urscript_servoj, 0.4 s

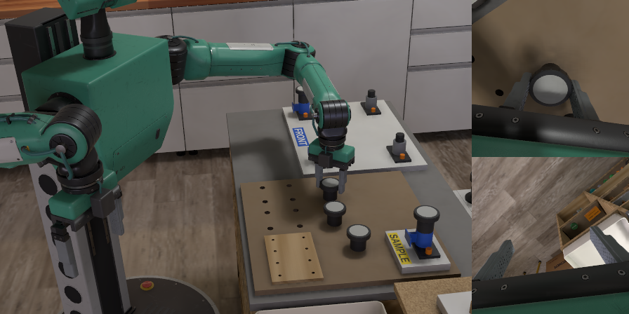R joints 7 110 8 109 114 -97 21, 424 -512 330, 0 0 -100, 0 100 0, 110. L joints 75 49 -83 106 -100 89 140, 561 239 55, -1 -1 -100, 99 -11 -1, 54. Torso joints 543. Base. Camera 1037 -1128 942, -42 77 -48, 89 46 -5
servoj([0.1281, 1.9251, 0.1353, 1.9062, 1.9952, -1.6945, 0.3634]) # right
rq_move(0) # right
servoj([1.3149, 0.8560, -1.4449, 1.8520, -1.7429, 1.5460, 2.4471]) # left
rq_move(130) # left
set_torso([0.543])
set_base([0.000, 0.000, 0.0000])

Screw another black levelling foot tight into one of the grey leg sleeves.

servoj([0.1294, 1.9251, 0.1350, 1.9070, 1.9952, -1.6949, 0.3641]) # right
servoj([1.3704, 0.9373, -1.3874, 1.8763, -1.6707, 1.6211, 2.5469]) # left
rq_move(154) # left
set_base([0.000, 0.000, 0.0004])
